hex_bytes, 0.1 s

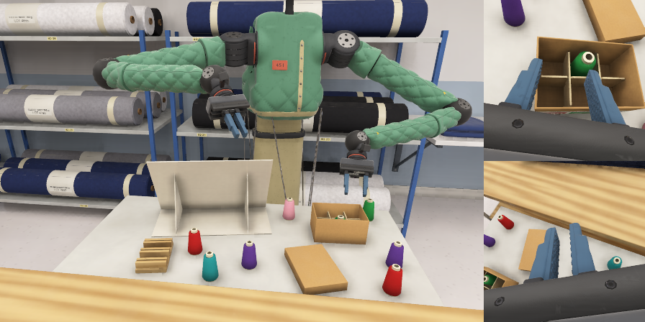R -4 242 853, 37 58 -73, -89 0 -45, 14. L 393 501 1021, -20 63 -75, -97 0 25, 49. Base. Camera 653, 0 36 93, 100 0 0

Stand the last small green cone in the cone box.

800800800800800800DFE76B74175589E7FB7798C4800800800
